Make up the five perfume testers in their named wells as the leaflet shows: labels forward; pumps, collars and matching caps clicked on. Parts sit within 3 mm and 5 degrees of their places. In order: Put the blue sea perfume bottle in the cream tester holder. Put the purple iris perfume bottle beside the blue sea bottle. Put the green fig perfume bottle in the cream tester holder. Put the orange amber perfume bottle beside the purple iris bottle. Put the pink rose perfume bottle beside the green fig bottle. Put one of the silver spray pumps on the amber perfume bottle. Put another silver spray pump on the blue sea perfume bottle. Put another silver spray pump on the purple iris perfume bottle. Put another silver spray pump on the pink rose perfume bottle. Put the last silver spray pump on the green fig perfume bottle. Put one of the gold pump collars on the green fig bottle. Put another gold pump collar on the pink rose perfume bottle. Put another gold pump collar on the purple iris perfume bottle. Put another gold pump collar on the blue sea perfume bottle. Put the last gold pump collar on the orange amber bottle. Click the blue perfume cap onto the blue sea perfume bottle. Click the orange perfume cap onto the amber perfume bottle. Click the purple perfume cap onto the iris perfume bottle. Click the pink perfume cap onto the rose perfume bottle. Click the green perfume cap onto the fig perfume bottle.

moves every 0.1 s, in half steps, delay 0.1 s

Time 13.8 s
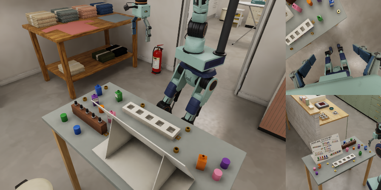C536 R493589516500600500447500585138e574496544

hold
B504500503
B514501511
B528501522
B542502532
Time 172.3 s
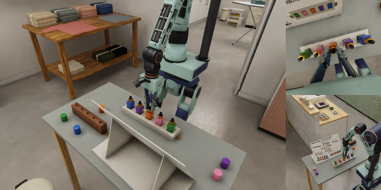C536 R507649431500600500424500565023e540507469

R500512500
R500510500
R500516500
R500520500
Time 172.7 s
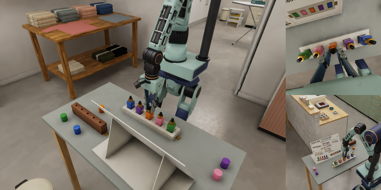C536 R507651431500600500424500565023e539508468

R500524500
R498500498
R500498500
hold
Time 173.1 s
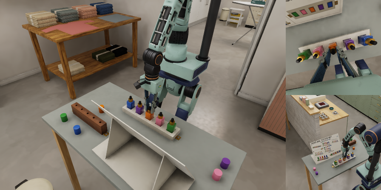C536 R507651431500600500424500565023e539508468

hold
hold
hold
R500498500500500500530
hold
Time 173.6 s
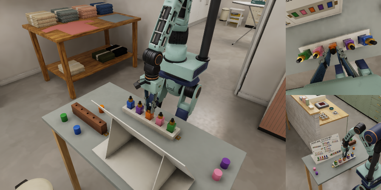C536 R507651431500600500424500565023e539508468

hold
hold
hold
hold
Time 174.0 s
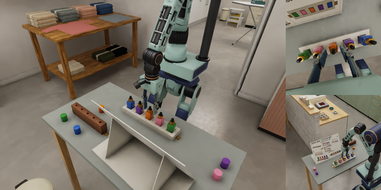C536 R507651431500600500424500565053e539508468

hold
R500484500
R500462502
R485446501
R463442500
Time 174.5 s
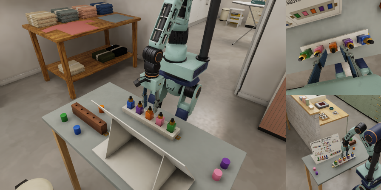C536 R507647431500600500424500565053e541506471

R433462498
R407490497
R391508493
R389514491
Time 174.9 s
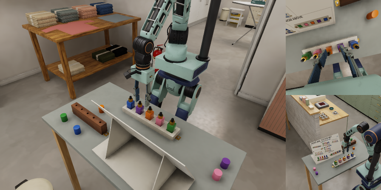C536 R496639431500600500424500565053e536505474

R392514487
R395514482
R394514478
R393514475
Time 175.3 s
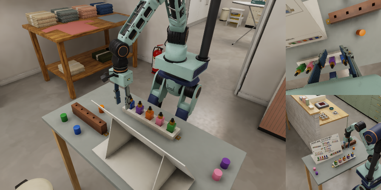C536 R469642428501600500424500565053e523513466

R395514474
R396514470e443560471
R399512464
R398514460
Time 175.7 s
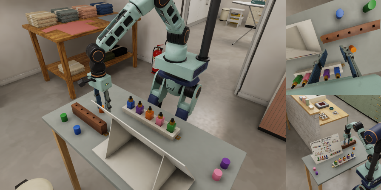C536 R449644424501600501424500565053e509526459

R400516458
R403516457
R418520460
R443528471
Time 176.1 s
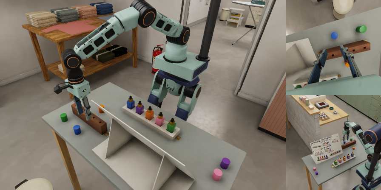C536 R424648414501600501424500565053e494546456

R469528483
R488524491
R499516496
R500512498
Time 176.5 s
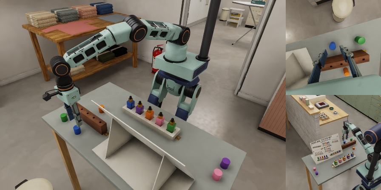C536 R416654411501600501424500565053e487559456

hold
hold
hold
R500514498
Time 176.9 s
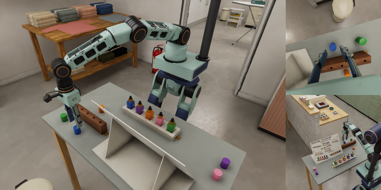C536 R416655410500600500424500565053e487560455

R501530496
R500538498
R498538498
R498528500
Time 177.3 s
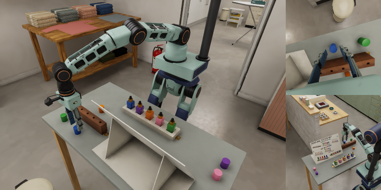C536 R416661410500600500424500565053e486563455

R500518500
R500508500
hold
R500500500
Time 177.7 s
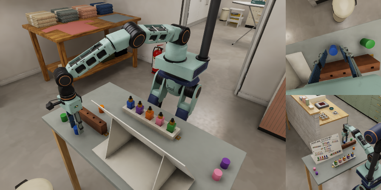C536 R416665410500600500424500565053e486566455

hold
R500500500500500500465
hold
hold
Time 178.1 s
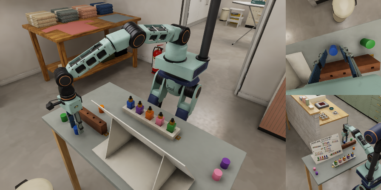C536 R416665410500600500424500565051e486566455

hold
hold
hold
R500496500
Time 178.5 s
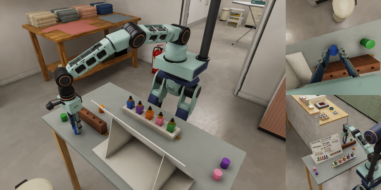C536 R416665410500600500424500565031e486566455

R500478500
R502458502
R510436508
R523422515
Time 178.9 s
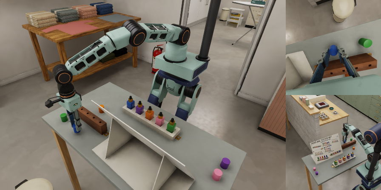C536 R416662410500600500424500565030e486562455

R547426530e550400504
R570444547
R582464556
R588476559
